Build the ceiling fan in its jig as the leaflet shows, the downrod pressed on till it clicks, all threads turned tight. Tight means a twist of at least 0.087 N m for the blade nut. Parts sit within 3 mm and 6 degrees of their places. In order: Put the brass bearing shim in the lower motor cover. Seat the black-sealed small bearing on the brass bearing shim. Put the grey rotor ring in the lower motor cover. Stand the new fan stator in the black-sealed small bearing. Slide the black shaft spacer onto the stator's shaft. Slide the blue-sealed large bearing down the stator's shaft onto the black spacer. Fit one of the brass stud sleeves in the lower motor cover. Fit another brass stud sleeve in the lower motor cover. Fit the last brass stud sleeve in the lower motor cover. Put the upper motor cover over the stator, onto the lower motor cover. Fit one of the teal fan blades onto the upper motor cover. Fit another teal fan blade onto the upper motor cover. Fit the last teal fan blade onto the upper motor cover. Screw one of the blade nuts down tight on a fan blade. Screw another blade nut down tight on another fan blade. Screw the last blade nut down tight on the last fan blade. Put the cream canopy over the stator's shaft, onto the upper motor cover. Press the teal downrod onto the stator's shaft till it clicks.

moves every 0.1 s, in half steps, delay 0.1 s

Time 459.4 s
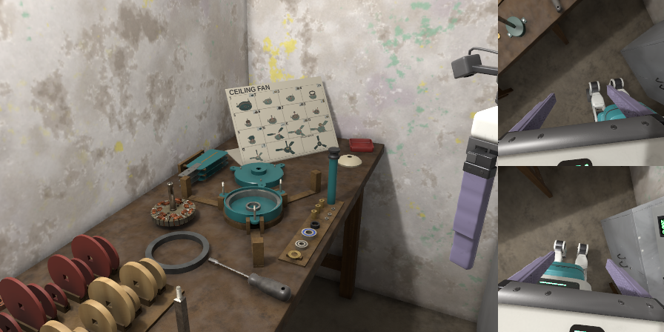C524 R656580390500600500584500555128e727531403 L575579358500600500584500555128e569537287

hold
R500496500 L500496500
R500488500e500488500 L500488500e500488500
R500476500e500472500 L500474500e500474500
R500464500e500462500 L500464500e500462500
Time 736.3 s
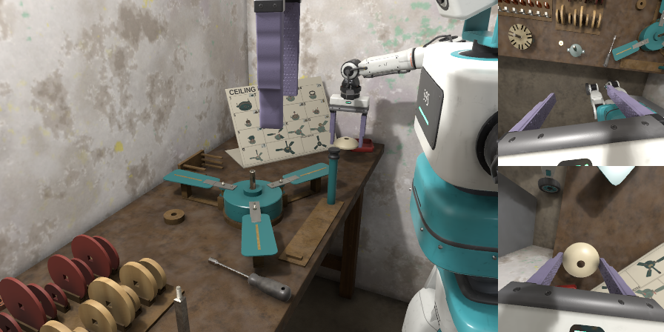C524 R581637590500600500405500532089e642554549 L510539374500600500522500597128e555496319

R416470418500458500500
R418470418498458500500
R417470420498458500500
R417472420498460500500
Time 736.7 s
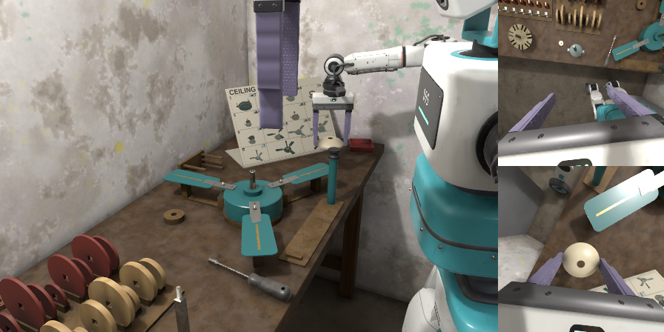C524 R563630572501600500400501500089e633554552 L510539374500600500522500597128e555496319

R418470418500460502500
R416470418500458502500
R417470420498458500500e418496509
R417470420498458500500e414490501 Le500498498
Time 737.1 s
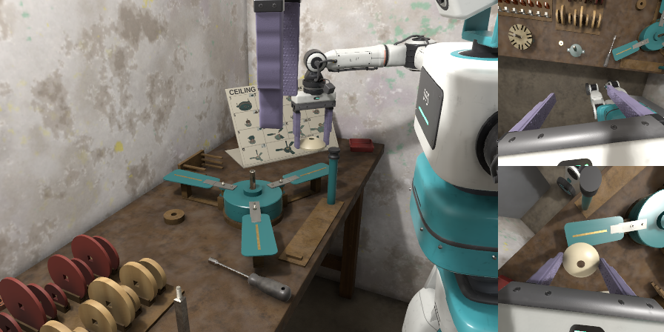C524 R544623554500600500405500468089e616554554 L510539374500600500522500597128e555496319

R415470420500460502500e411486495
R417470420500460502500e408490490
R417470420500458500500
R417470420500458500500
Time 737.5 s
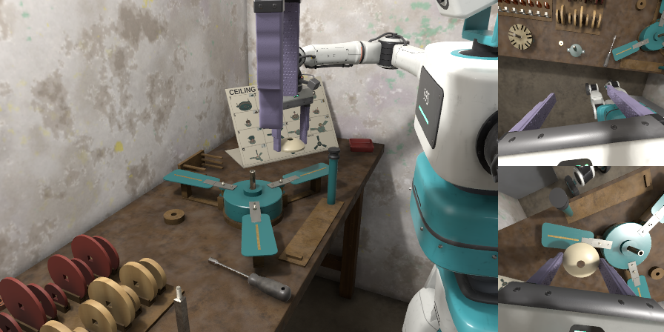C524 R525617536500600500420500440089e595552552 L510539374500600500522500598128e555496319

R418470418500460502500
R421474423500460502500
R425484430500464502500
R444510447500472500500
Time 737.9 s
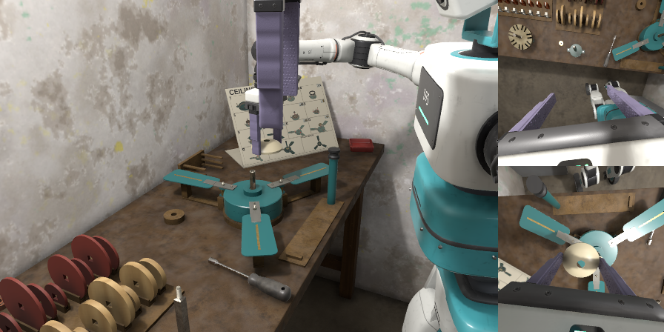C524 R507611518500600500443500418089e575549544 L510539374500600500522500597128e555496319

R465540466500482500500
R481562484500492502500
R495572495
R500558500
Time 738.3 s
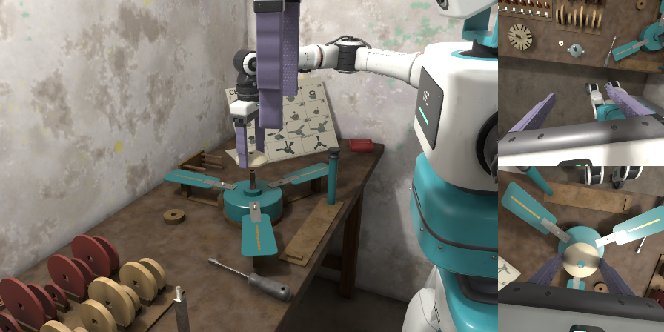C524 R500620512501600500453500412089e569554540 L510539374500600500522500597128e555496319

R502536500
R500516502
hold
R500500500
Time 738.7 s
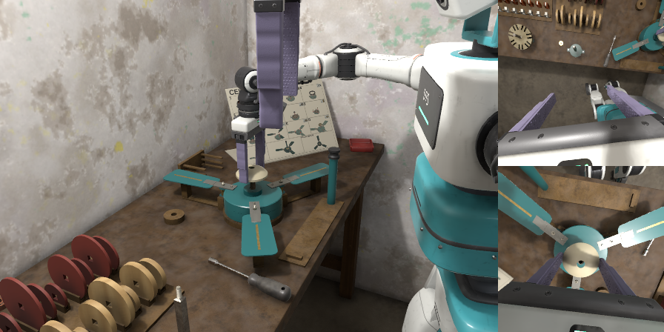C524 R500628512500600500453500412089e569556540 L510539374500600500522500597128e555496319

hold
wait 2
R500504500
R502510500
R502514500e500500500
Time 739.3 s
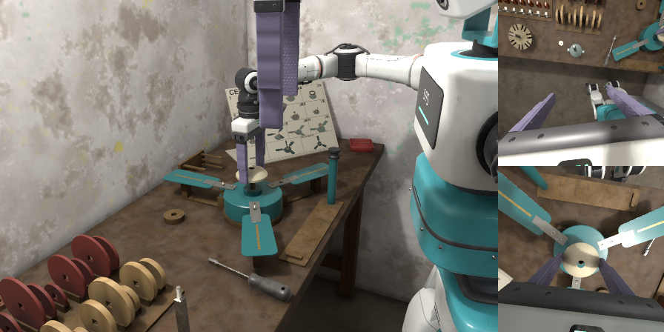C524 R500629512500600500453500412089e569557541 L510539374500600500522500597128e555496319

R500512500e500498500
R500508500
hold
hold
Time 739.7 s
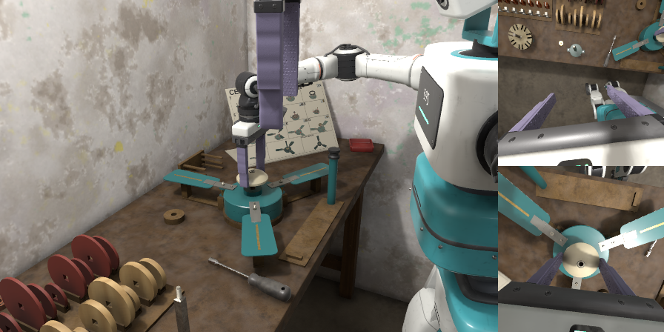C524 R500631512500600500453500412089e569557541 L510539374500600500522500597128e555496319

hold
R500510500
R500524500
R500538500
R500546500
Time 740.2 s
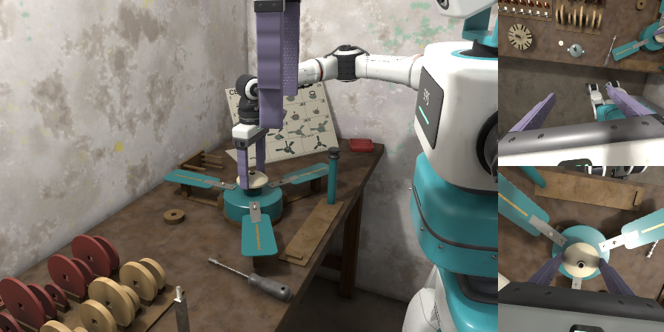C524 R500634512500600500453500412089e569559540 L510539374500600500522500597128e555496319

R500536500
R500522500
hold
R500502500
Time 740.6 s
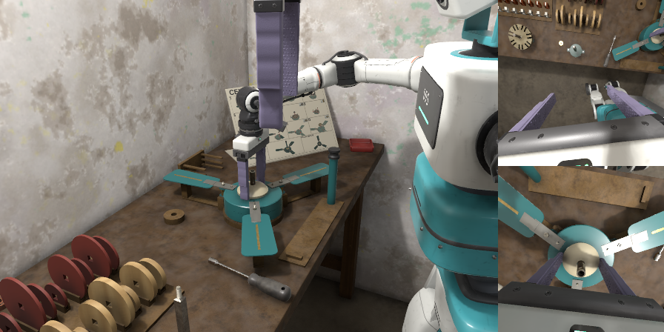C524 R500641512500600500453500412089e569561540 L510539374500600500522500597128e555496319

hold
hold
R500500500500500500517
hold
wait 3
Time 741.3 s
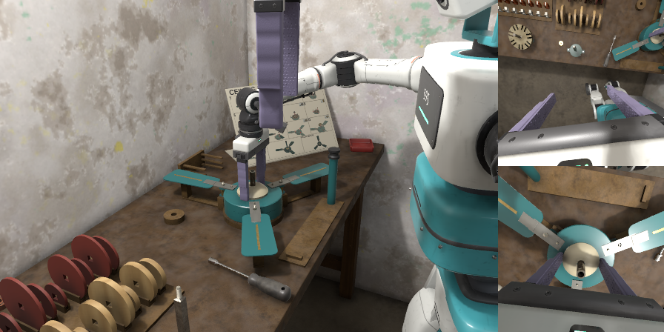C524 R500641512500600500453500412106e569561540 L510539374500600500522500597128e555496319

hold
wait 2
R500488500
R500472500
R500448500
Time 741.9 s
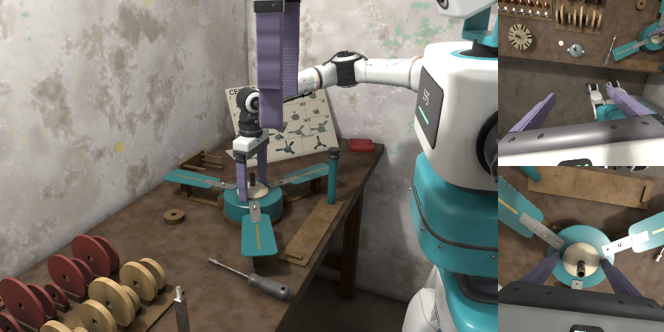C524 R500639512500600500453500412106e569560540 L510539374500600500522500597128e555496319

R502426500
R508418502
R522422503
R550436507
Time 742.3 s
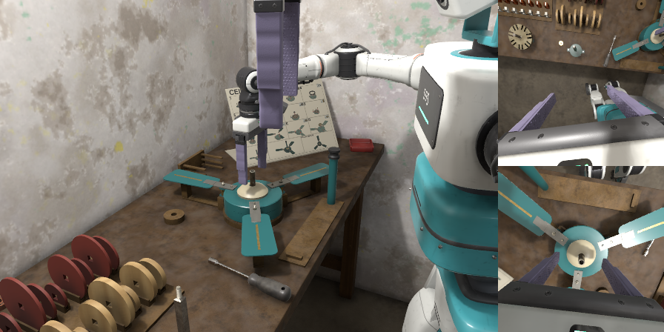C524 R503621512500600500453500412106e572553542 L510539374500600500522500597128e555496319

R579452513500500500460
R599464518500500500460e587486542
R611474518498500498460e594490537
R617478518498500498460e602494531
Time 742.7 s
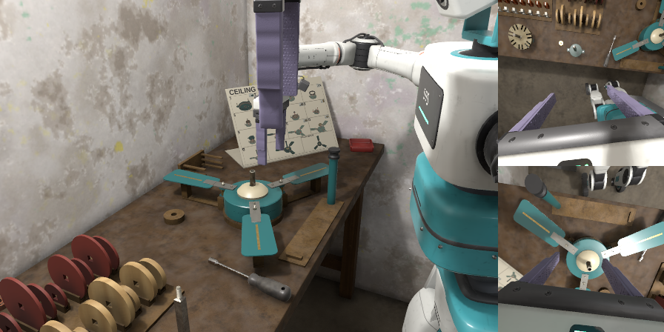C524 R520613515499600500453500412087e590550551 L510539374500600500522500597128e555496319

R619476518498500498478
R619476518
R615480519
R597492515
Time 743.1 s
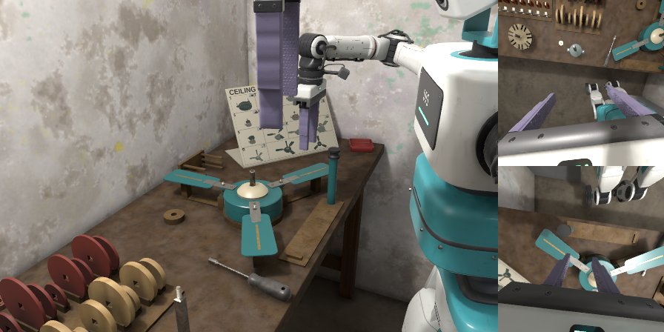C524 R546607519499600500453499412054e615551554 L510539374500600500522500597128e555496319

R576504511
R545514508
R520516504
R506510501
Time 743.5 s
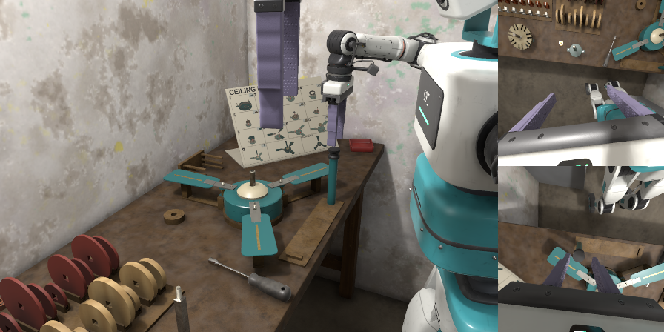C524 R560609521499600500453499412054e628553553 L510539374500600500522500597128e555496319

R502504500
hold
hold
R497508503
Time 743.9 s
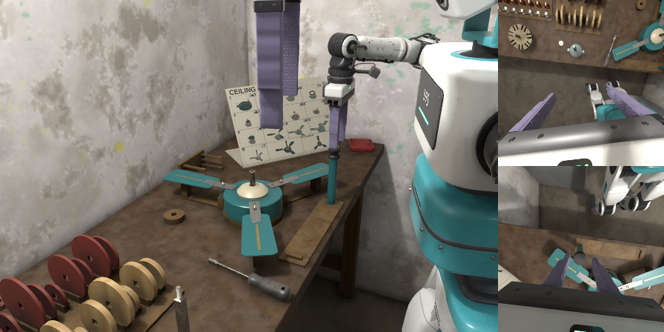C524 R561609521500600500453500412054e628553553 L510539374500600500522500597128e555496319

R494518507
R492534507500498500500
R495546505
R498552502
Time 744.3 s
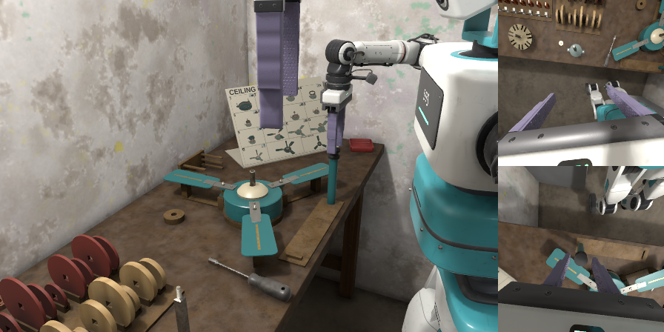C524 R559617523500600500454500411054e628554553 L510539374500600500522500597128e555496319

R500552500
R500540500
R500524500
R500512500
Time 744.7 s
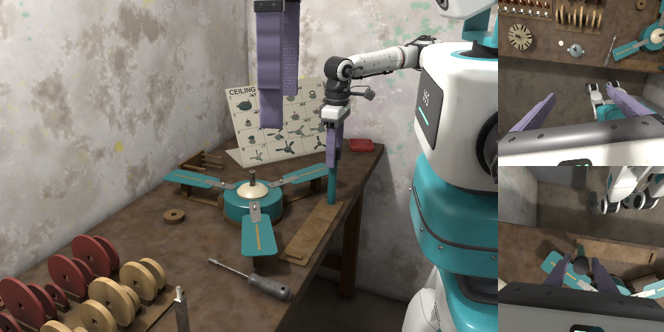C524 R559625523500600500454500411054e628554553 L510539374500600500522500597128e555496319

hold
hold
R500498500500500500466
hold
hold
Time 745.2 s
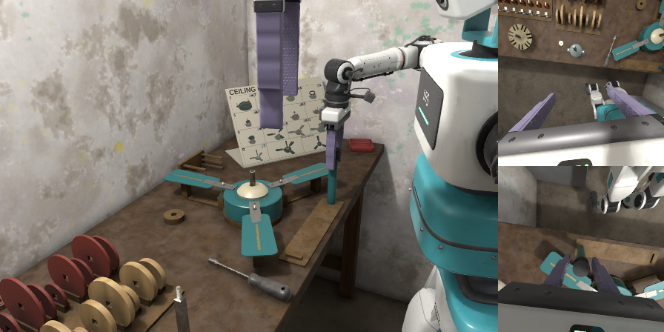C524 R560626523500600500454500411054e628554553 L510539374500600500522500597128e555496319

hold
hold
hold
hold
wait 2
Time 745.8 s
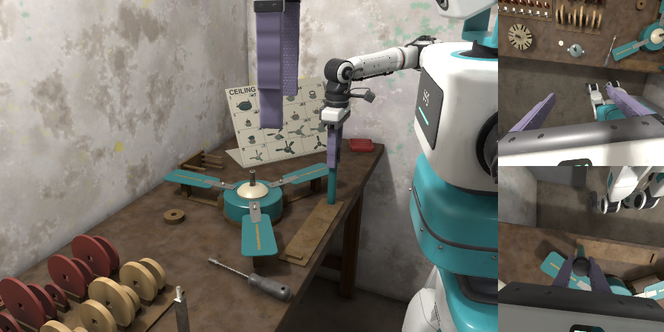C524 R560626523500600500454500411033e628554553 L510539374500600500522500597128e555496319

hold
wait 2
R500490500
R500474500
R500450500
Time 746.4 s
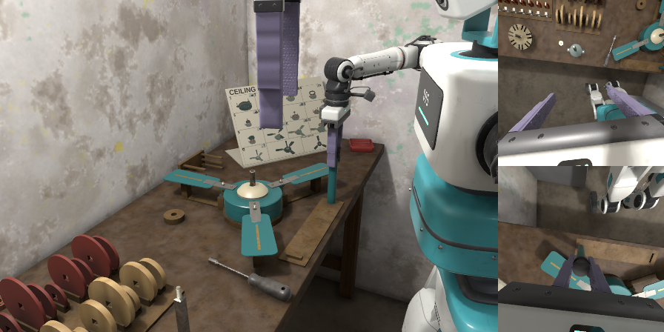C524 R560623523500600500454500411033e628554553 L510539374500600500522500597128e555496319

R496430501
R480424498
R461428491
R435440488e417480504
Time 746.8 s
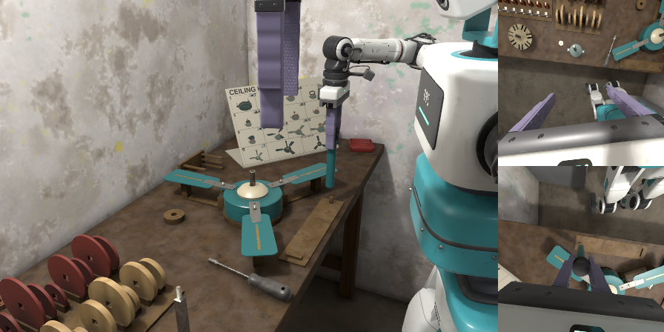C524 R555607522500600500454500411033e622553554 L510539374500600500522500598128e555496319

R411450484e399476502
R400456482e389472492
R394460479
R394458481
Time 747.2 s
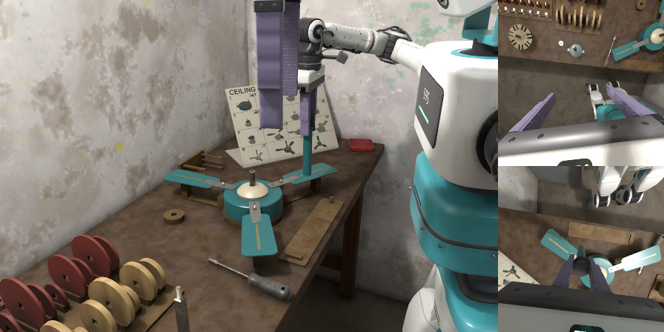C524 R534597518501600499454500411033e598547552 L510539374500600500522500598128e555496319

R394458481
R394458481
R398462481
R413478485
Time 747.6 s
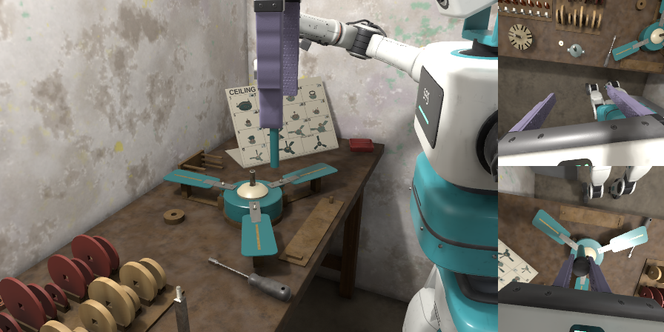C524 R510588514501600499454500411033e575542543 L510539374500600500522500597128e555496319

R433494489
R460506495502502502500
R484512499
R496510501
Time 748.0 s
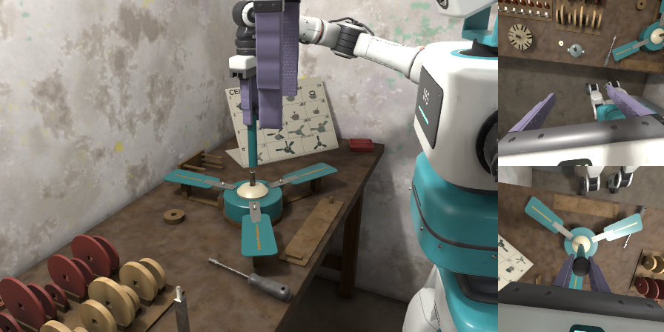C524 R500589512501600500453500412033e568541538 L510539374500600500522500597128e555496319

hold
hold
hold
R500500500
R500504500
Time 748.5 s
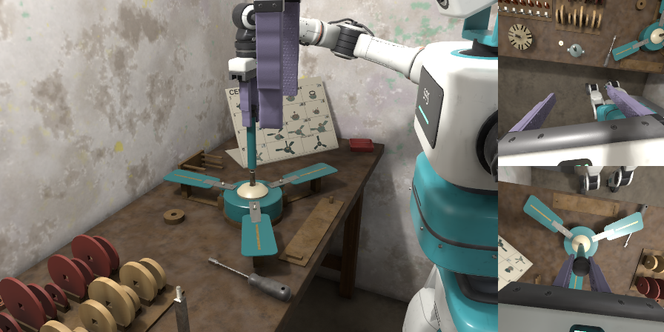C524 R500590512500600500453500412033e568541538 L510539374500600500522500597128e555496319

R498512500e502498500
R498516500
R500512500
R500508500
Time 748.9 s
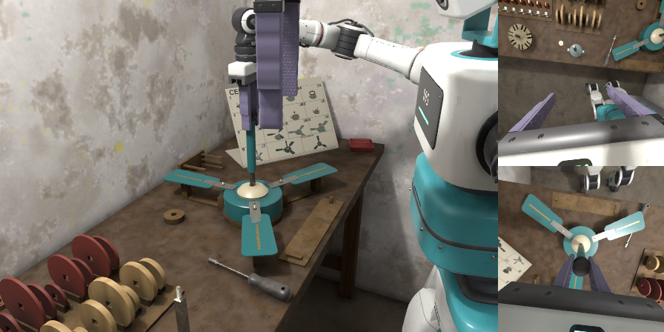C524 R500592512500600500453500412033e568542538 L510539374500600500522500598128e555496319

R500504500
R500502500
hold
hold
R500512500
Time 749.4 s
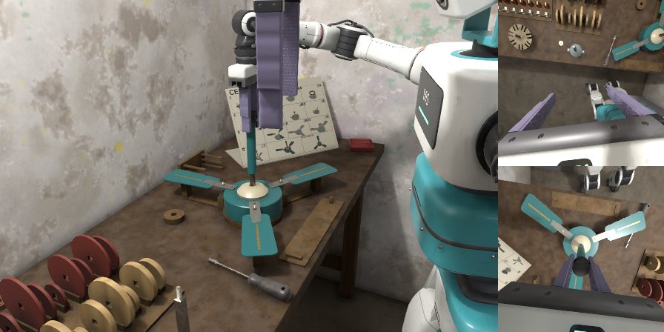C524 R500593512500600500453500412033e568542539 L510539374500600500522500597128e555496319

R500524500
R500536502
R500540500
R500534500
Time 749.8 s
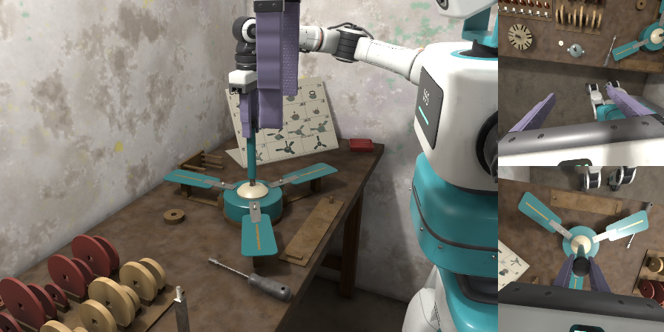C524 R500600512500600500453500412033e569545539 L510539374500600500522500597128e555496319

R500524500
R500522500
R500528500
R500532502
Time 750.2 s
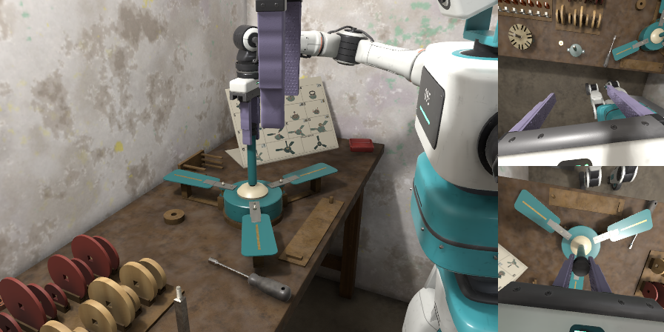C524 R500602512500600500453500412033e569546540 L511539374500600500522500597128e555496319

R500534502
hold
hold
R500530502
R500524502
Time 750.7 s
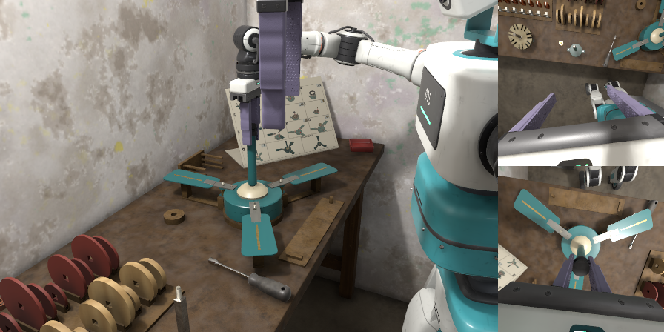C524 R500602512499600500453500412033e569546540 L511539374500600500522500597128e555496319

R500514502
R500504502
R500498500
R502494500
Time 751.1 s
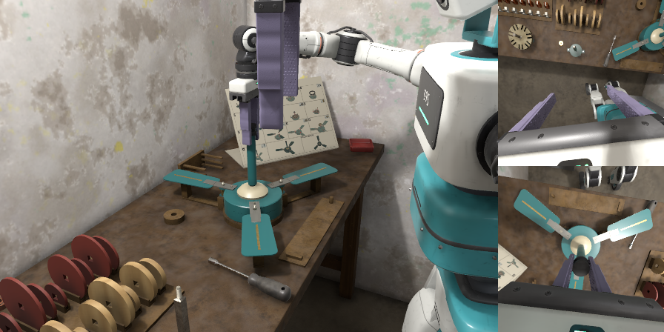C524 R500602512500600500453500412033e569546540 L510539374500600500522500598128e555496319

R502492500
hold
hold
R500498498500500500500
hold
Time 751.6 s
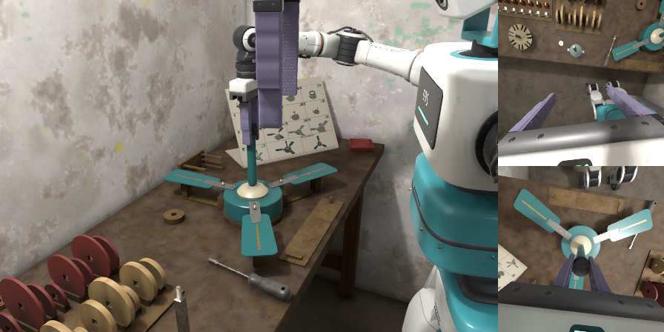C524 R500602512500600500453500412033e569546540 L510539374500600500522500597128e555496319

hold
R500498500
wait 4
R500500500500500500521
hold
hold
hold
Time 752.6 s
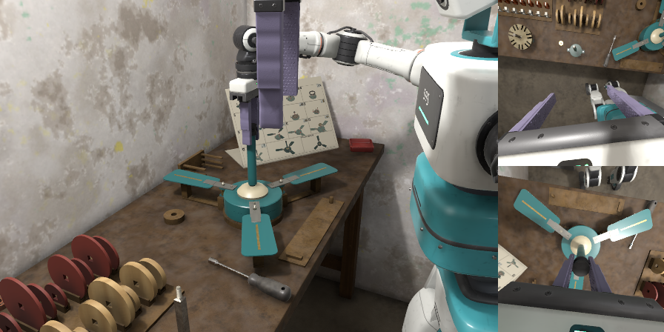C524 R500602512500600500453500412039e569546540 L510539374500600500522500597128e555496319

hold
hold
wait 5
R502502498
hold
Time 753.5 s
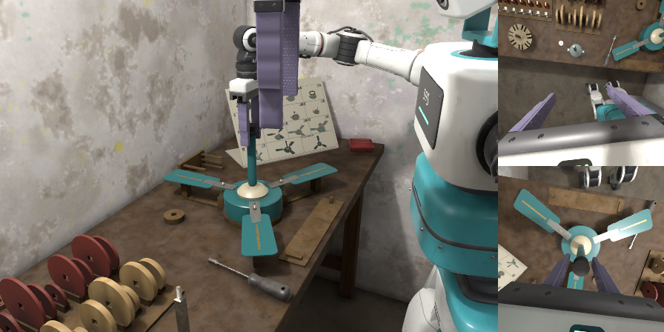C524 R500602512500600500453500412054e569546540 L510539374500600500522500597128e555496319

hold
R500496502
R500482502
R500464500
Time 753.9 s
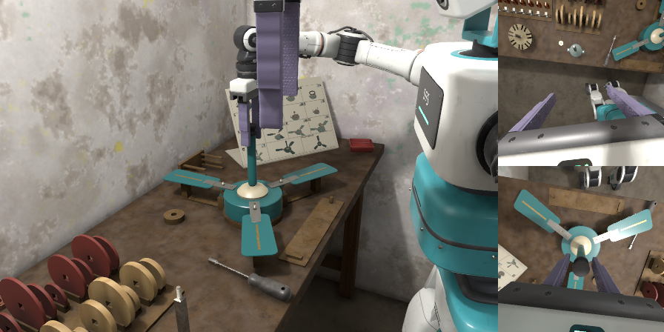C524 R500601512500600500453500412054e569546540 L510539374500600500522500597128e555496319

R500442498
R507426495
R526442485
R549470472e528478514
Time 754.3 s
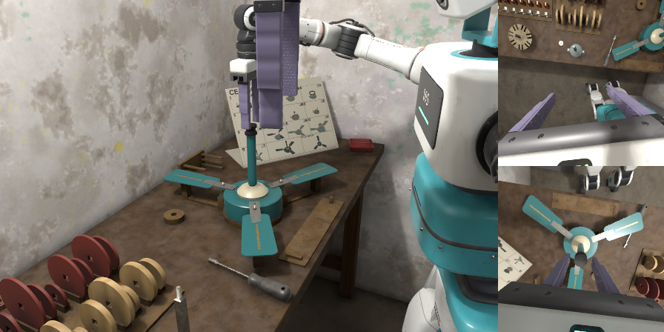C524 R503587510499600500453500412054e569540539 L510539374500600500522500598128e555496319

R575504459e542482524
R596532447500500498500
R605544441
R605546441
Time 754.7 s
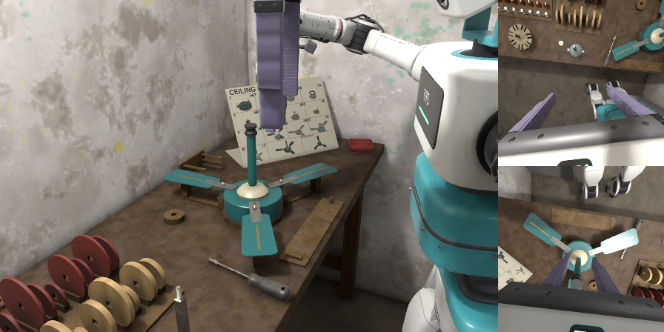C524 R522592500499600501453500412054e580540545 L510539374500600500522500597128e555496319

R600544444
R593540449
R568530462
R542520475
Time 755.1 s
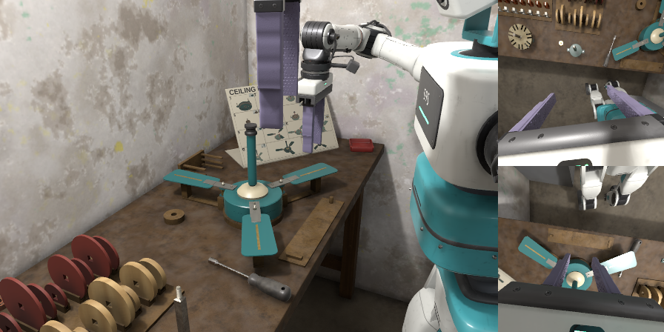C524 R542600489499600501453500412054e586543548 L510539374500600500522500598128e555496319

R519510488
hold
hold
hold
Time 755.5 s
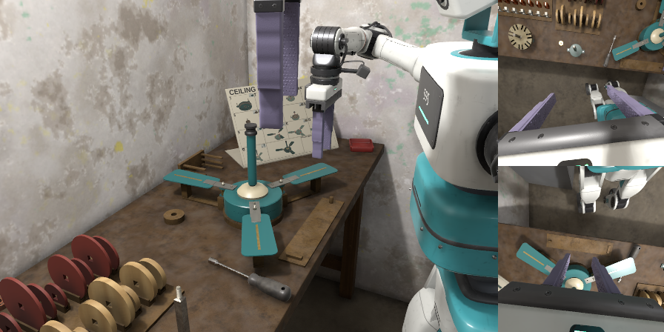C524 R544601487500600500453500412054e586544549 L510539374500600500522500597128e555496319

hold
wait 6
R502500500
hold
R500500500
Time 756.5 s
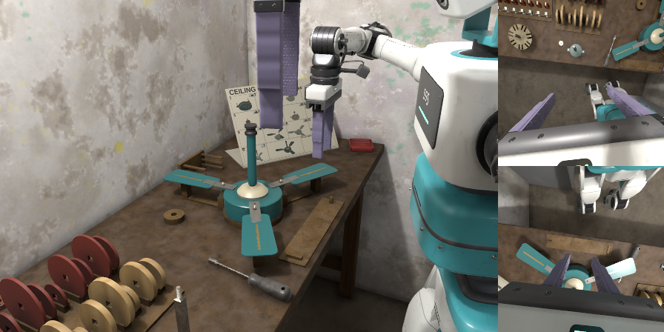C524 R544602487500600500453500412054e586544549 L510539374500600500522500597128e555496319

hold
hold
hold
hold
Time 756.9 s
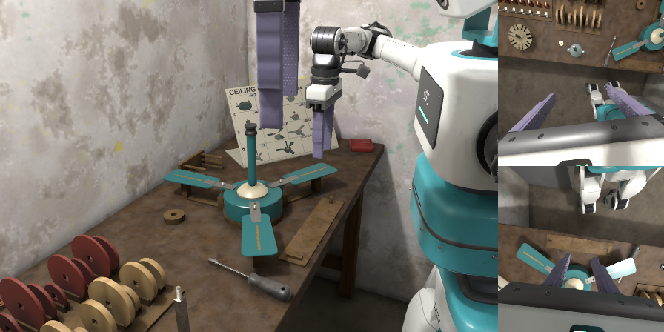C524 R544601487500600500453500412054e586544549 L510539374500600500522500597128e555496319

done
